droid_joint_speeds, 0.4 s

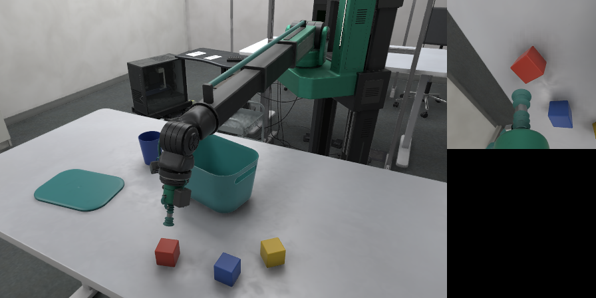R joints -51 88 266 276 0 -66 -77, 737 847 925, 23 28 -93, -75 -57 -35, 40. Torso joints 650. Camera 726 1423 1421, -17 -86 -48, -98 21 -2

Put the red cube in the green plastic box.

[0.01, -0.01, 0.019, 0.019, 0.01, -0.15, -0.01, 0.00, 0.000]
